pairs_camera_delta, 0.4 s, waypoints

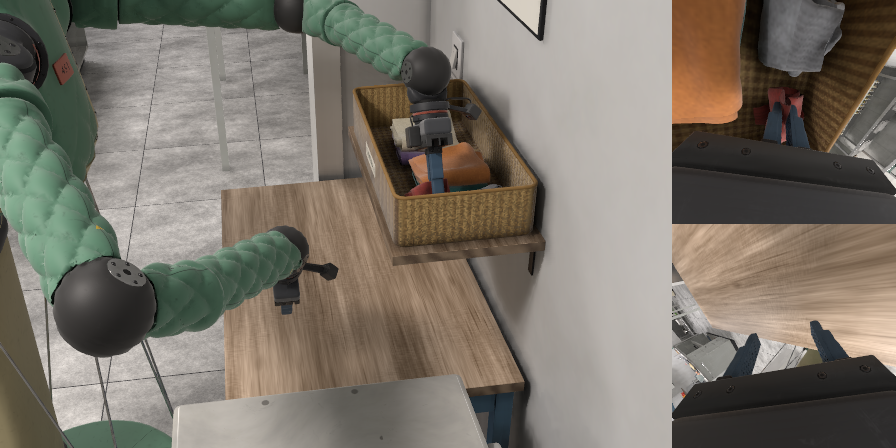R -101 131 1636, -5 41 91, 12 91 -40, 71. L 180 -63 1479, 9 100 3, 10 3 -99, 8. Base. Camera 1871, -3 -85 -52

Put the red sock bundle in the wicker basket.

R: position x=+0 y=+0 z=+0 | L: position x=-2 y=+6 z=+19 rotation rx=-6.1 ry=+0.7 rz=-0.8 grip=-3 | base forward=+0 left=+0 turn_left=+0.0
